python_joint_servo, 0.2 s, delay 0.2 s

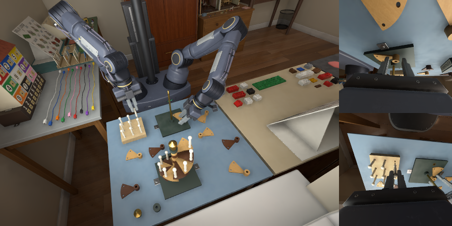R joints -11 1 11 122 -25 57 23, 351 -160 852, 17 3 -98, -17 98 0, 9. L joints 23 45 44 97 -14 58 -87, 433 44 771, -23 -56 -80, 92 -38 0, 36. Torso joints 329. Base. Camera 919 -126 1363, -67 16 -72, 32 94 -9
right.servo_j([-0.188, 0.021, 0.186, 2.121, -0.435, 0.994, 0.407])
right.gripper.move(0.009)
left.servo_j([0.400, 0.783, 0.771, 1.701, -0.249, 1.013, -1.522])
left.gripper.move(0.036)
torso.move(0.329)
base.move(0.000, 0.000, 0.000)

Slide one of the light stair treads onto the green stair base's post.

right.gripper.move(0.000)
left.servo_j([0.401, 0.783, 0.771, 1.702, -0.250, 1.013, -1.523])
left.gripper.move(0.000)
